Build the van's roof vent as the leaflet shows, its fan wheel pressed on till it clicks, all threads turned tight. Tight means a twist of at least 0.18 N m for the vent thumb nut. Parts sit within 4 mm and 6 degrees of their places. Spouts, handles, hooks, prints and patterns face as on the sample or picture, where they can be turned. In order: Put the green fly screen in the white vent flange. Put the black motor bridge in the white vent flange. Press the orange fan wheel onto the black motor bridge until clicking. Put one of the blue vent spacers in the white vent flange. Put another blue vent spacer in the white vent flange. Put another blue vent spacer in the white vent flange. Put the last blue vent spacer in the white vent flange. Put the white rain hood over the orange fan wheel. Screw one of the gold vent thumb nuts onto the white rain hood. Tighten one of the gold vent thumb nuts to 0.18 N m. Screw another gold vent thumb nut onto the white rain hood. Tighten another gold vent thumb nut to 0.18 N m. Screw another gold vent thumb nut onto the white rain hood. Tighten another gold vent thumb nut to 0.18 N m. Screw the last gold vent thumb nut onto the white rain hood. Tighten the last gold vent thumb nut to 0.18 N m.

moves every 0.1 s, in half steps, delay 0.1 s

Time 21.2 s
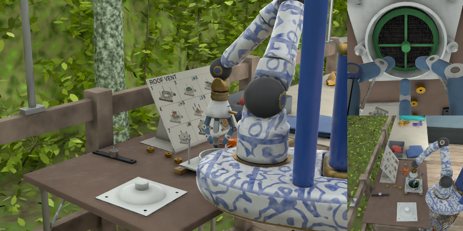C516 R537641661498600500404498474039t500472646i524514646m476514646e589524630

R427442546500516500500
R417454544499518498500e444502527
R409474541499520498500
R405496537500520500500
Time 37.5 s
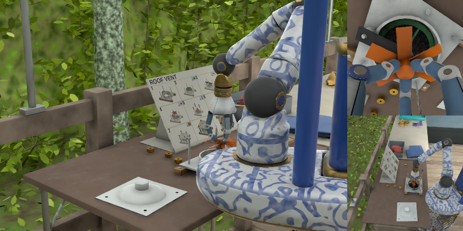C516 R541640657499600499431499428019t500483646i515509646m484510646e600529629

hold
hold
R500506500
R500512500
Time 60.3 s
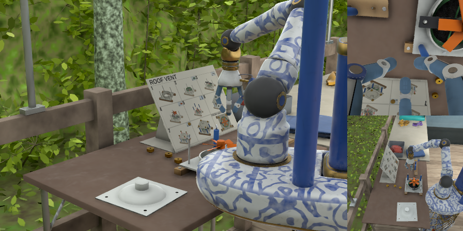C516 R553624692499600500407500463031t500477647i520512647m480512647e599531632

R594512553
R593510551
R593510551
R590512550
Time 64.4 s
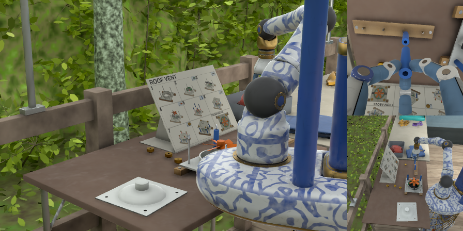C516 R583616705500600501407501463014t500485647i514508647m488508647e608537630

R412484436
R412484436
R409484435
R411484434e465460481
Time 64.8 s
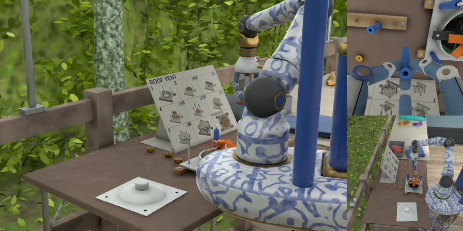C516 R564612692501600501407501463014t500485646i514508647m488507646e603528624

R409486435
R410488437
R412490436
R412492436
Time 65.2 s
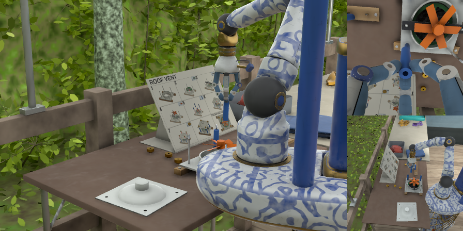C516 R544609678501600501407501463014t500485646i514508647m488507646e595519620

R407494436
R410494437
R413496438
R421500442
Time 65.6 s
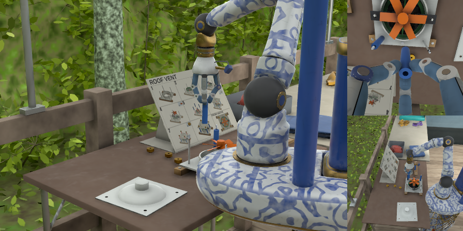C516 R525608664501600501407501463014t500485646i514508647m488507646e585514618

R439510456
R466524476
R487524491
R495512498
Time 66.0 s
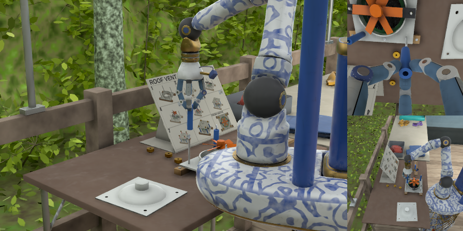C516 R514611656500600500407500463014t500485646i514508647m488507646e578512620

hold
hold
hold
R500506500497500499500m506496497
R500514500
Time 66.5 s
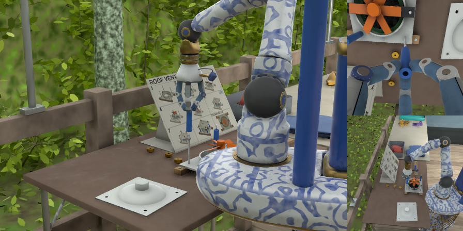C516 R513612656500600500407500463014t500485646i514508647m488507646e577513621

R498518501
R500518500
R500514500
R500510500
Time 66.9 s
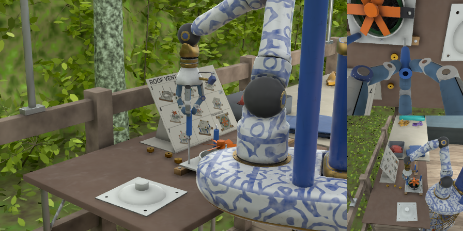C516 R513615656501600499407500463014t500485646i514508647m488508647e577515624

hold
Rt500505498i494496497m505496498
R500500500
Rt500504498i495497498m504497498
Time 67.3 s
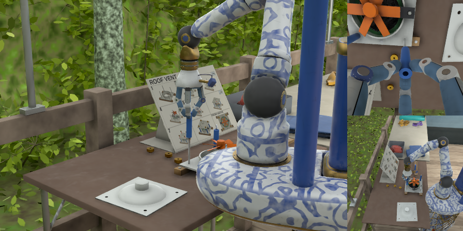C516 R513617656500600499407500463014t500485646i514508647m487508647e577515624

R500502500
R500514500
R500530500
R499546503
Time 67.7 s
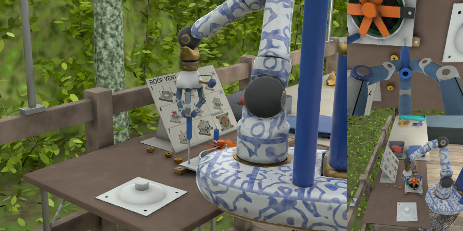C516 R513618655500600499407500463015t500485646i514508647m487508647e576515625

R500558500
R499562498t500505498i494496497m505496498
R500560500m506496497e478520528
R500554500t500506497i493495496
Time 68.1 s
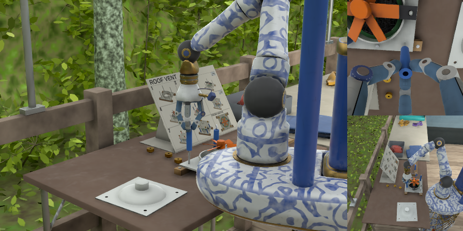C516 R513630656501600499407500463015t500485646i514508647m487508647e574520632

R499544498
R500532500
R500518500t500506498
R498508501t500504499i496497498m504497498
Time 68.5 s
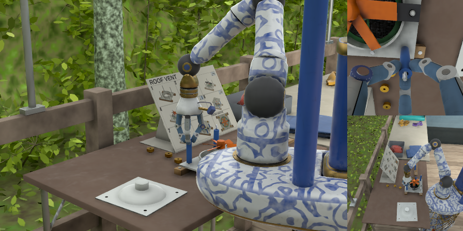C516 R513640656501600498407500463014t500485646i514508646m487507647e571524637

R500502500
Rt500505498i495497498
Ri494497497m505496497
Rt500504498i495497498m504497498
R500498500t500501499i498499499m501499499
Rt500499500i501500500m499500500
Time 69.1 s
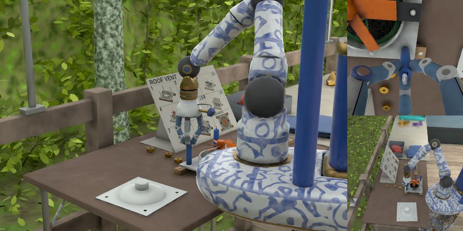C516 R513641656500600499407500463014t500485647i514508647m487507647e570524637

R500498500t500499500i501501500m499501500
R500492500t500498500i502501500m498501500
R500478500t500497500i502501500m498501500
R500462500t500494500i505503500m495503500
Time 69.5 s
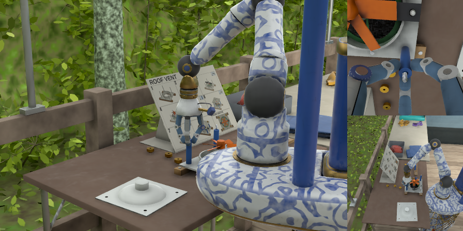C516 R513640656501600499407500463019t500483647i515509647m485508647e570524637

R502450504t500494500m494503500
R506444508
R517446516
R527454525m499501500
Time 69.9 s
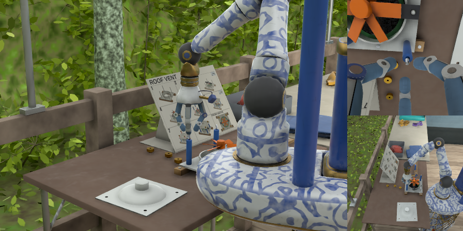C516 R514629657500600499407500463030t500477647i520511647m480511647e574520631

R533472533
R535490536
R532504534
R526510527
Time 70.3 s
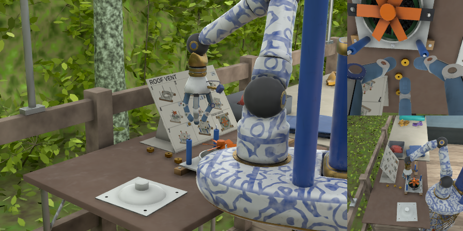C516 R521624664500600499407500463031t500476647i520512647m479512647e580519628

R516508515
R504502505
hold
hold
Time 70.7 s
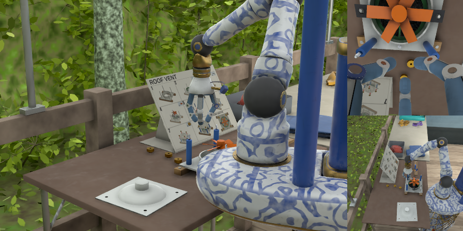C516 R524625667500600499407500463031t500476647i520512647m479512647e582520630

hold
B497497500
B492492500
B486487500
B480482500
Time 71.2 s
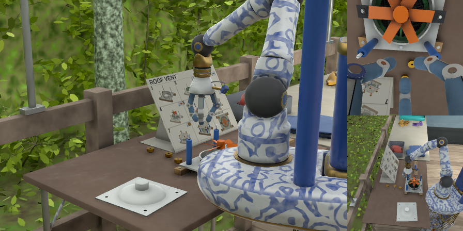C516 R526625667501600499407500463031t500476647i520512647m479512647e584520631

B476477500
B472474500
R501500502 B470472500
B469471500
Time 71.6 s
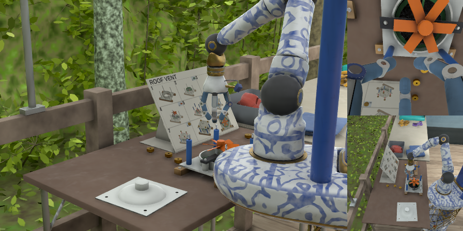C516 R538625674501600499407500463031t500476647i520512647m479512647e597520636

B468470500
B469471500
B470472500
B474476500
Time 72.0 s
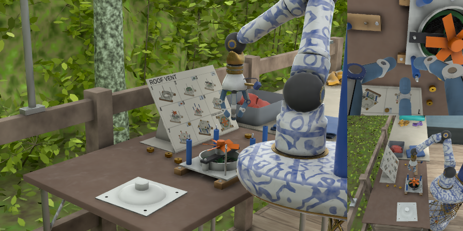C516 R556625682500600499407500463031t500476647i520512647m479512647e614520644

B478479500
B482483500
B488489500
B494494500
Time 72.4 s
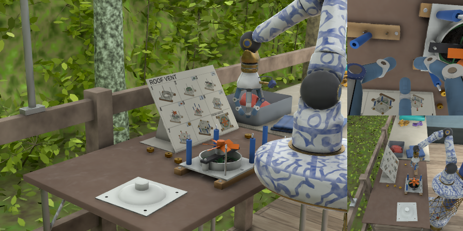C516 R568625688500600499407500463031t500476647i520512647m479512647e626520650

hold
hold
hold
hold
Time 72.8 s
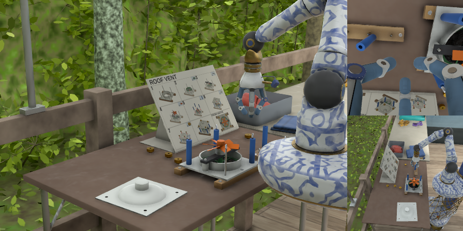C516 R570625688500600499407500463031t500476647i520512647m479512647e628520651

hold
R517504516
R534508535
R551514551
R561520562
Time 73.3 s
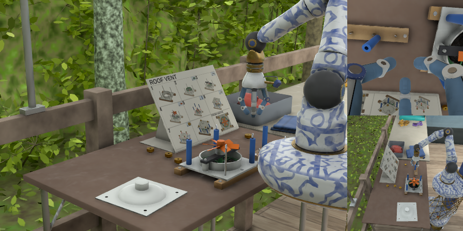C516 R574626692500600499407500463031t500476647i520512647m479512647e630522652

R556526557503500501500
R544528546
R526534527
R511536513
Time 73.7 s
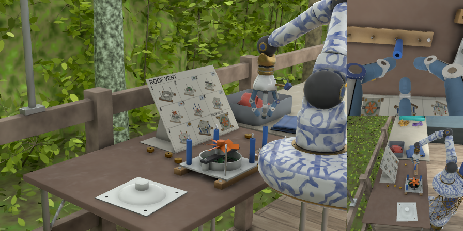C516 R585631704500600499407499463031t500476647i520512647m479512647e637529656

R502524504
hold
hold
hold
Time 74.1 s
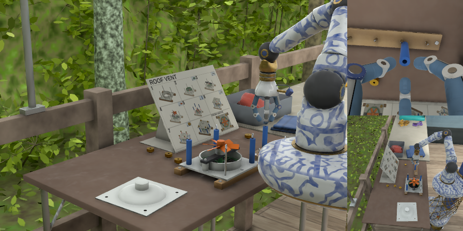C516 R587637705500600500407500463031t500476647i520512647m479512647e637531658

R500518500
R502536499
R500540500
R500530500
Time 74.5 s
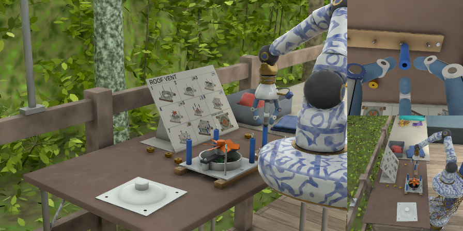C516 R587640705500600500407500463031t500476647i520512647m479512647e637533660

R500516500
hold
hold
hold
Rt500505500i495497500m505497500
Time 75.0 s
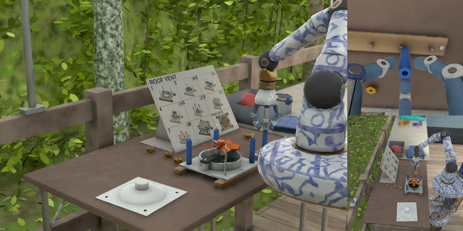C516 R587645705500600500407500463031t500476647i520512647m479512647e637535662

hold
Rt500506500m505497500
Rt500506500i495497500m505497500
Rt500505500i495497500m505497500
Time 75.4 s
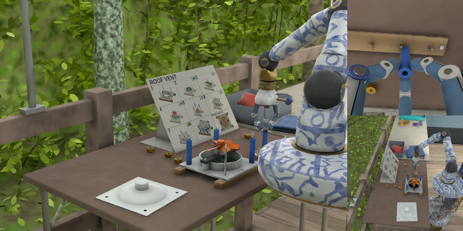C516 R587645705500600500407500463020t500482647i516509647m484509647e637535662

Rt500505500i495497500m505497500
Rt500502499i498499499m503499499
Rt500505497i494496496m507496496
Rt500506497i492495495m508495495
Rt500506497
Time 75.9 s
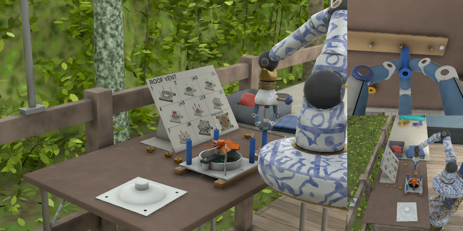C516 R587645705500600500407500463015t500485647i514508647m487508648e637535662

R500490500i492496496
R500470500
R496452491e495468476
R486440476
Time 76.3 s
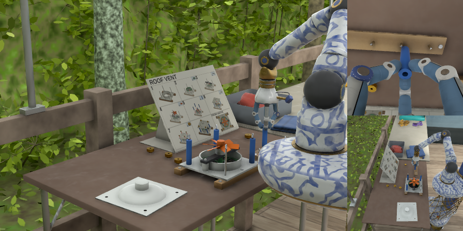C516 R587642705500600500407500463014t500485647i513507647m487507647e637534661

R473436457
R464440439
R457444429
R455448424
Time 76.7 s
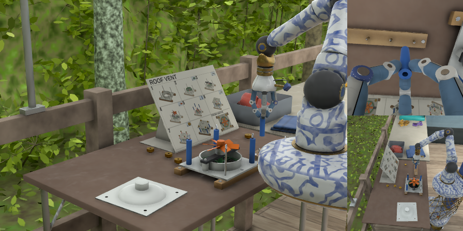C516 R582629697500600500407500463014t500485647i513507647m487507647e635524652

R454450422
R453450420
R451452421
R450456419
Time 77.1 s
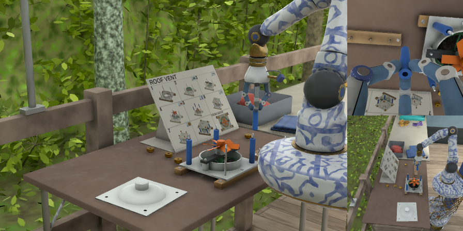C516 R572617680500600501407501463014t500485647i513507647m487507647e630513641

R451464417
R451474415
R448482414
R447488412
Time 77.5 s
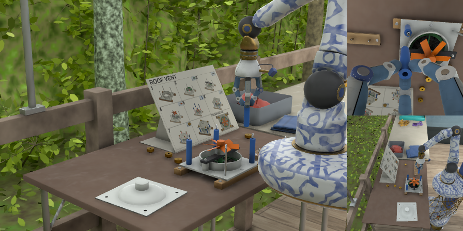C516 R561609662500600501407501463014t500485647i513507647m487507647e624507630

R446492410
R446494410
R449498416
R453502425
